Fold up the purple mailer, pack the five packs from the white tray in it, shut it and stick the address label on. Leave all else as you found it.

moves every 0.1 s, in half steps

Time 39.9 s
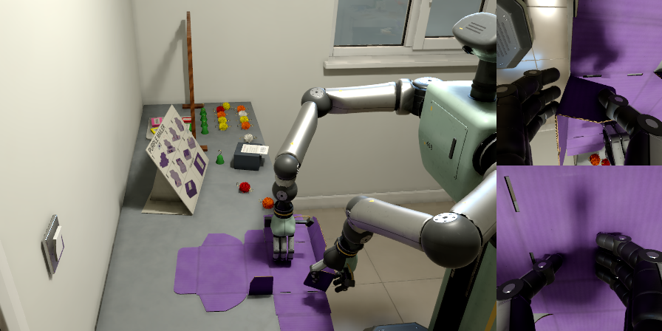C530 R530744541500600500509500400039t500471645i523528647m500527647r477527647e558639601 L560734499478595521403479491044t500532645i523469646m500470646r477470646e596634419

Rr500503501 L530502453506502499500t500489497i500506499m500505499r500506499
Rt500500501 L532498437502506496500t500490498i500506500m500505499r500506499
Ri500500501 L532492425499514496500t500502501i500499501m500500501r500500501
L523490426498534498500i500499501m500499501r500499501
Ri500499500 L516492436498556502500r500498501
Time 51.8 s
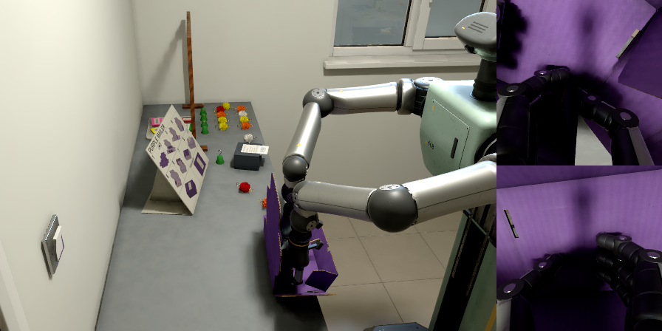C530 R537744539499600501507501400039t500471645i523528646m500528647r477528646e558641601 L534742505488599500546506411000t500499641i523479647m500484646r477481646e578638449

L497524496
L497522496
Ri500502501 L499524496
L499526496
Rm500496500
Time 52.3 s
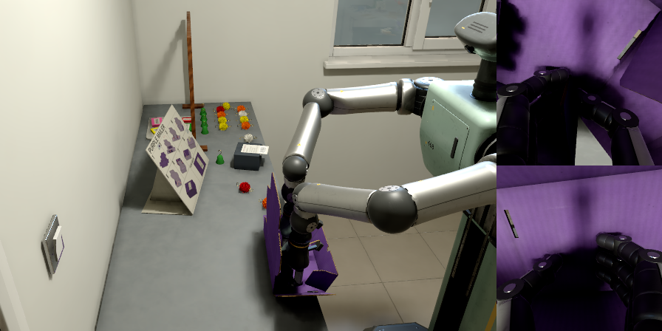C530 R537744539499600501507501400039t500471645i523528646m500528647r477528646e558640601 L534744505488599501546506411000t500499641i523479646m500484646r477481646e578639449

Rt500502499 L499524496
hold
L499526496
Rt500502500i500502501r500502501
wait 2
R501484504i500501501
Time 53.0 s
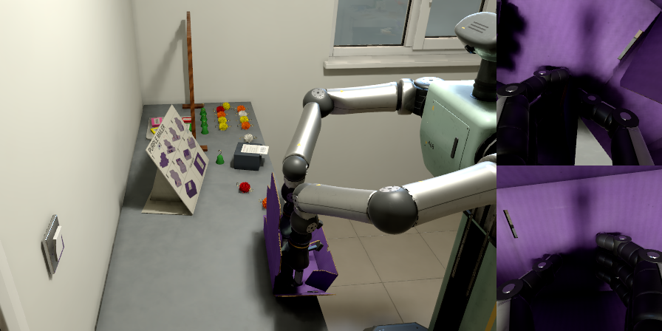C530 R537744539500600500507500400039t500471645i523528646m500528646r477527646e558641601 L533744505487599501546507411000t500499641i523479646m500484646r477481646e578639449

R501446504e497458506 L499526496
R496416501500498500500t500500501i500499500m500500501r500500501e497428508 L499526494
R499410510498492502500t500499500m500502500r500499499e501422522
R499426538491472505500
R500446568483450510500m500502500
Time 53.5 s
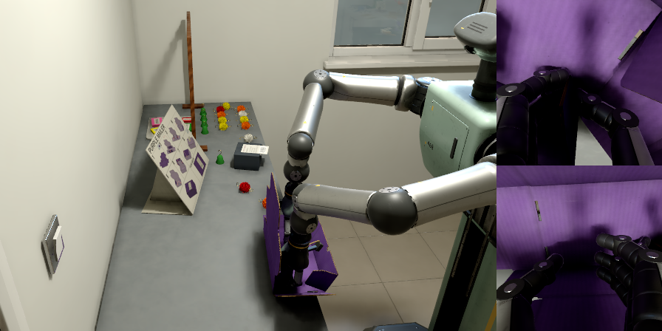C530 R537726543498600498516499401037t500472645i523528647m500526647r477528647e559626609 L533744505488599502546507411000t500499641i523479646m500484646r477481646e578639449

R499464589478434511500 L499526496
R500478599476428513500m500501500
R496484598474426515500
R490490596474426517500
R476502582473428519500
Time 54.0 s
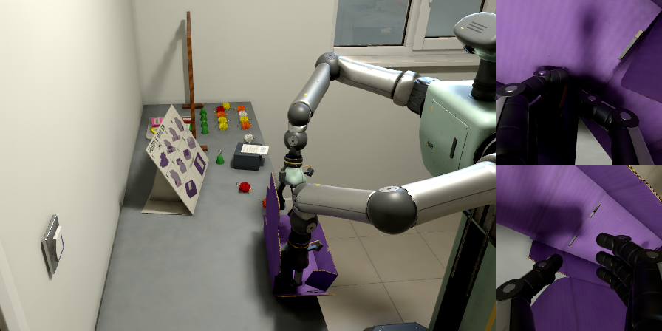C530 R537719568495596472574485435038t500471645i523528647m500527647r477528646e575623648 L533744505488599501546507411000t500499641i523479645m500484646r477481646e578639449

R459516569471430523500
R444528561466432526500
R437538555466434526500 L499528494
R439546533468440526500
R449552506475450523500
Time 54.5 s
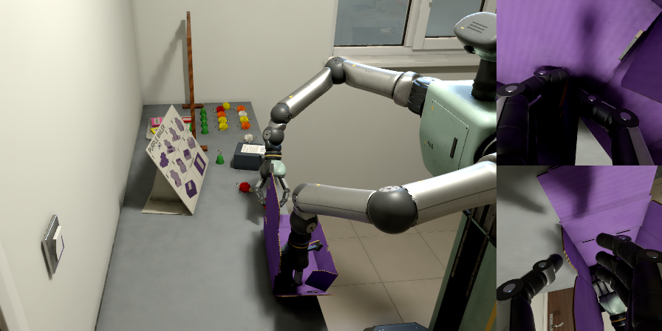C530 R523726582502582443600494494039t500471645i523528647m500527647r477528646e582631656 L533744505488599501546507411000t500499641i523480645m500484646r477481646e578640449

R471552470486472512500
R495550443
R523536442504500502500
R544520457510502501500
R557508467516502502500e505488507
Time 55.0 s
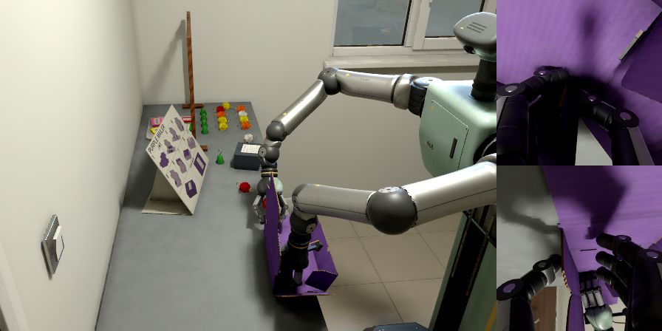C530 R524737572504581441600500507039t500471645i523528647m500527647r477528646e576638650 L533744505488599502546507411000t500499641i523480645m500485646r477481646e578639449

R563502467522502505500e498476502
R556500455527502509500e488478486
R544502439531504514500
R527504429535506523500t500501500
R509506425540506531500
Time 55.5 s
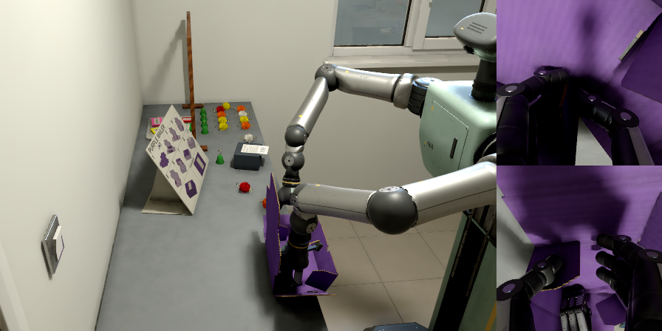C530 R537738560492593464599511504039t500470645i523528647m500527647r477528646e571633644 L533744505488599501546507411000t500499641i523480645m500485646r477481646e578640449

R489508428540508533500
R474508434538508533500
R468506452527506528500
R473504472514502516500
R496500498502500502500
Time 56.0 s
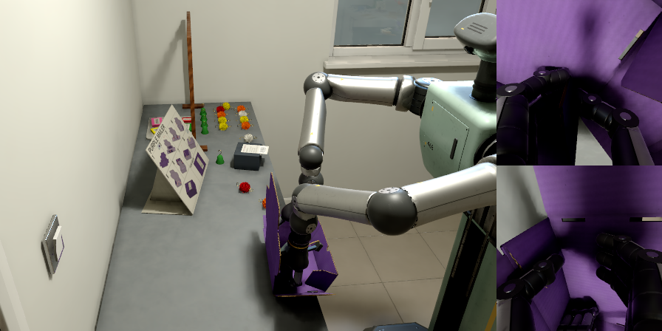C530 R532740547467594490594534505038t500471645i523528647m500527647r477528646e560632616 L533744505488599502546507411000t500499641i523479645m500485646r477481646e578640449

R520498519493498491500t500500501
R527496540484496482500e523494577
R522494551475494475500t500499501e537496605
R508494562473494474500t500499500e547500609
R497494570475494477500
